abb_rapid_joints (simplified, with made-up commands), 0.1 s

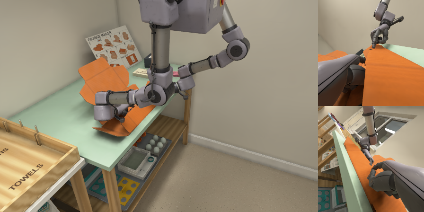R joints -40 -1 103 94 -36 -124, 224 -84 754, 53 24 -81, 53 65 54, 0, tips 33 78 94, 27 116 119, 5 40 64, -11 37 59, -27 36 54. L joints -4 -3 79 61 -80 -102, 312 49 723, 2 -43 -90, -6 90 -43, 0, tips 32 -80 92, 26 -110 121, 5 -40 64, -11 -38 59, -27 -36 54. Torso joints 624. Base. Camera -287 881 1430, 37 -76 -53, -90 -44 -1
T_ROB_R: MoveAbsJ [-39.9,-1.4,102.7,93.7,-36.1,-123.8], v10, fine, tool0;
T_ROB_R: g_MoveTo 0.0;
T_ROB_R: Set_thumb [32.5,78.2,93.9];
T_ROB_R: Set_index [27.0,115.6,118.9];
T_ROB_R: Set_middle [5.0,40.5,64.0];
T_ROB_R: Set_ring [-11.2,37.4,58.7];
T_ROB_R: Set_little [-26.8,35.9,54.2];
T_ROB_L: MoveAbsJ [-4.3,-3.1,78.6,60.6,-79.6,-101.8], v10, fine, tool0;
T_ROB_L: g_MoveTo 0.0;
T_ROB_L: Set_thumb [32.4,-79.6,92.0];
T_ROB_L: Set_index [26.5,-110.1,121.2];
T_ROB_L: Set_middle [5.0,-40.2,64.2];
T_ROB_L: Set_ring [-11.2,-37.5,59.0];
T_ROB_L: Set_little [-26.8,-36.2,54.4];
Set_torso [624.0];
Set_base [0.0,0.0,0.0];

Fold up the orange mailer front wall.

T_ROB_R: MoveAbsJ [-43.7,-2.3,106.6,92.1,-35.8,-122.9], v200, fine, tool0;
T_ROB_R: Set_thumb [32.6,78.1,93.9];
T_ROB_R: Set_index [27.0,112.1,120.4];
T_ROB_R: Set_middle [5.0,39.8,64.1];
T_ROB_R: Set_ring [-11.0,37.5,58.6];
T_ROB_R: Set_little [-27.0,35.8,54.2];
T_ROB_L: MoveAbsJ [-4.2,-3.3,76.9,59.4,-78.4,-103.5], v80, fine, tool0;
T_ROB_L: Set_thumb [31.4,-62.9,107.8];
T_ROB_L: Set_index [25.6,-99.4,124.3];
T_ROB_L: Set_middle [5.0,-40.2,64.3];
T_ROB_L: Set_ring [-11.5,-37.5,58.9];
Set_torso [622.7];
Set_base [-0.1,-0.1,0.0];
